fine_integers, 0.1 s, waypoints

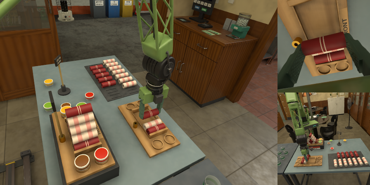R 777 -187 69, 0 0 -100, 87 -49 0, 77. Base. Camera 255 -402 595, 70 38 -60, 53 -84 9
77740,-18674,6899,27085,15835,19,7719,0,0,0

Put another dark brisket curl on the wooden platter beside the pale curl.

77728,-18709,4026,27053,15972,61,7520,-17,-11,-5
